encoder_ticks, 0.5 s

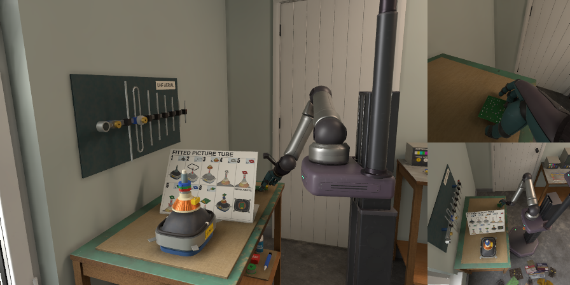R joints 91 69 30 123 2 -52 11, 329 -361 34, 57 -2 -82, -3 -100 0, 49, tips 15 2 125, 15 90 126, 6 44 74, -10 40 66, -22 39 59. Torso joints 759. Base. Camera 243 1130 552, 22 -96 -18, -98 -22 -3
3087,2830,2391,3450,2070,1454,2178,49,15,2,125,15,90,126,6,44,74,-10,40,66,-22,39,59,759,0,0,2048

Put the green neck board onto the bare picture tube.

3085,2837,2389,3446,2069,1451,2178,46,15,7,125,15,86,126,6,44,75,-10,40,66,-21,39,59,760,0,0,2048
